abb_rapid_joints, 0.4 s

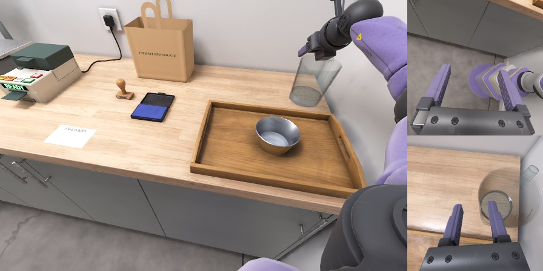R joints 78 84 -59 58 -109 54 6, 379 -601 190, 60 -45 -65, -54 -84 8, 36. L joints -11 53 63 121 -72 105 -19, 246 303 189, 47 -56 -68, -65 -75 16, 68. Torso joints 395. Camera 103 -46 408, 57 -39 -72, -56 -83 0
T_ROB_R: MoveAbsJ [78.4,83.7,-59.0,58.4,-109.1,53.8,6.3], vmax, fine, tool0;
T_ROB_R: g_MoveTo 35.6;
T_ROB_L: MoveAbsJ [-11.1,53.3,62.6,120.9,-71.5,105.2,-18.8], vmax, fine, tool0;
T_ROB_L: g_MoveTo 68.0;
Set_torso [394.5];

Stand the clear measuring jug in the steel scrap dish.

T_ROB_R: MoveAbsJ [77.0,83.9,-59.1,55.7,-106.7,48.8,3.9], vmax, fine, tool0;
T_ROB_L: MoveAbsJ [-11.2,53.2,62.6,120.9,-71.5,105.3,-18.8], vmax, fine, tool0;
